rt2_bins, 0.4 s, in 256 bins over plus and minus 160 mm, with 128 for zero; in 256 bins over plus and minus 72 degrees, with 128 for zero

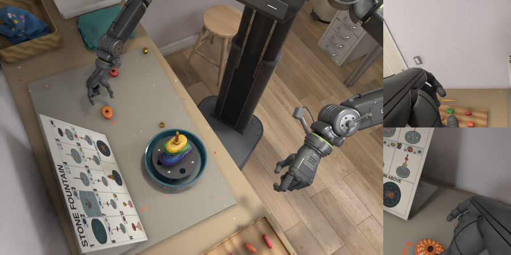R 503 -349 94, 24 45 -86, 88 -47 0, 41, tips 13 2 105, 13 75 105, 6 37 63, -8 34 56, -18 33 50. L 549 303 379, 40 -34 -85, -91 -25 -33, 20, tips 13 -16 91, 14 -62 91, 5 -37 62, -9 -34 56, -18 -33 50. Base. Camera 884 227 1068, -43 -21 -88, -55 83 7

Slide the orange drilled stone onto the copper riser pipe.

0 128 129 128 128 128 128 125 128 128 128 128 128 128 128 128 128 128 128 128 128 128 128 128 128 128 128 128 128 190 128 128 128 128 128 128 128 128 128 128 128 128 128 128 128 128 128 128
